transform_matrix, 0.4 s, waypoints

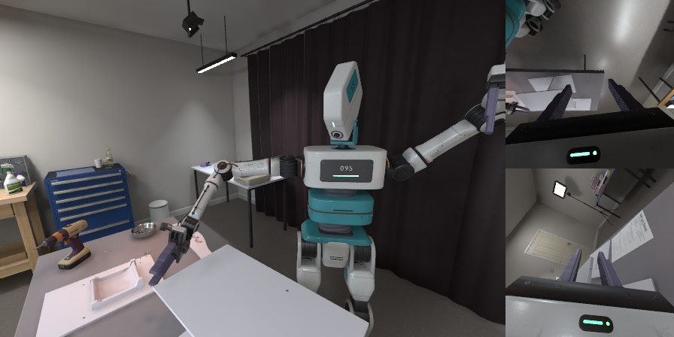R 566 -627 254, 99 4 -14, -12 -28 -95, 39. L 407 336 662, 30 -17 -94, 49 87 0, 90. Base. Camera 1053 -215 703, -96 -19 -22, -19 98 -3
right matrix: 0.075 -0.122 0.990 0.566 -0.959 -0.280 0.038 -0.627 0.273 -0.952 -0.138 0.254; gripper: 0.039
left matrix: -0.821 0.486 0.300 0.407 0.456 0.874 -0.169 0.336 -0.344 -0.002 -0.939 0.662; gripper: 0.090
base: 0.000 0.000 0.000

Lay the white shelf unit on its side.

right matrix: 0.441 0.009 0.897 0.414 -0.897 -0.003 0.441 -0.563 0.006 -1.000 0.006 0.236
left matrix: -0.820 0.486 0.301 0.406 0.456 0.874 -0.169 0.336 -0.345 -0.002 -0.939 0.663
